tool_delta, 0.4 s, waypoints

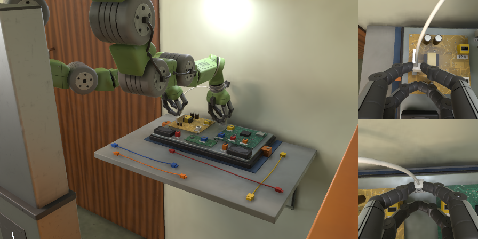R 177 547 1348, 18 95 26, 82 0 -57, 6, tips 18 -10 144, 18 12 145, -18 4 144, -18 -4 144. L -10 518 1362, 25 90 36, 83 -1 -55, 6, tips 18 9 145, 18 -14 146, -18 -4 145, -18 4 145. Base. Camera 618, 0 38 93, 100 0 0

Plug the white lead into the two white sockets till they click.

R498506505500497499494t500540469i500446450m500452450r500548449 L500501500500500501494t500462471i500555446m500549448r500451448 B500500500
